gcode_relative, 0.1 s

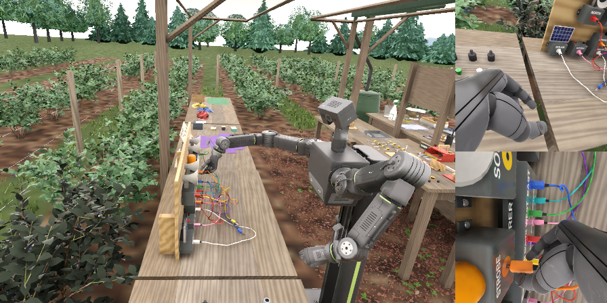R 673 -307 1033, 67 64 -38, -12 -42 -90, 12, tips 12 22 105, 13 57 105, 5 37 62, -8 34 55, -18 33 50. L 272 368 1022, -5 -75 -66, -98 -9 18, 11, tips 13 -23 105, 13 -57 106, 5 -37 62, -9 -33 55, -18 -33 50. Base. Camera 654 1234 1739, -7 -93 -35, -100 6 5

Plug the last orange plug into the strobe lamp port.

T1 G91 G1 X-4.0 Y1.6 Z-0.6 A-0.1 B-1.3 C0.8 S11.7
